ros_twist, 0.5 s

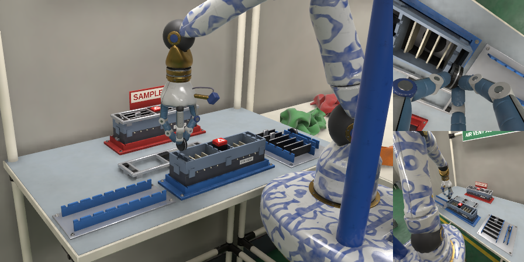R 384 244 143, 0 0 -100, 1 100 0, 9, tips 0 -20 147, 7 4 146, -8 4 145. Base. Camera -449 839 563, 73 -57 -37, -61 -79 2

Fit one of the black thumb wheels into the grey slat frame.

twist: {linear: {x: 0.000, y: 0.001, z: -0.012}, angular: {x: 0.00, y: 0.00, z: -0.01}}
gripper: {position: 0.000}
thumb: {thumb_x: 0.000, thumb_y: 0.000, thumb_z: 0.000}
index: {index_x: 0.000, index_y: 0.000, index_z: 0.000}
middle: {middle_x: 0.000, middle_y: 0.002, middle_z: 0.003}
cmd_vel: {linear: {x: 0.000, y: 0.000}, angular: {z: 0.000}}
